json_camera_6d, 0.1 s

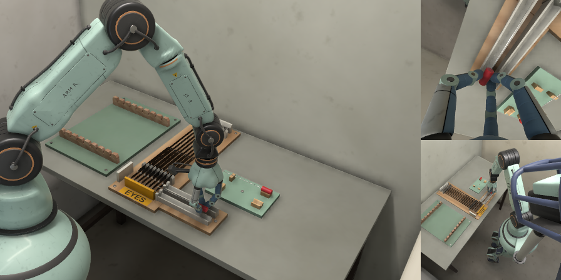R -17 180 1371, -4 82 57, 54 -46 70, 9, tips 0 -24 146, 7 3 147, -5 3 147. Base. Camera 989, 5 -82 -58
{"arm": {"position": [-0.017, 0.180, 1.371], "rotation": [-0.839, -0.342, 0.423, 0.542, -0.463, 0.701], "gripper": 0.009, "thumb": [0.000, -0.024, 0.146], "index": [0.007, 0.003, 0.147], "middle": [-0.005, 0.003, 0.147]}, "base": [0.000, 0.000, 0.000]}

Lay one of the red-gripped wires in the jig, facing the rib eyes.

{"arm": {"position": [-0.019, 0.183, 1.369], "rotation": [-0.839, -0.344, 0.422, 0.542, -0.461, 0.703], "gripper": 0.000, "thumb": [0.000, -0.016, 0.143], "index": [-0.005, -0.002, 0.140], "middle": [0.008, -0.005, 0.139]}, "base": [0.000, 0.000, 0.000]}
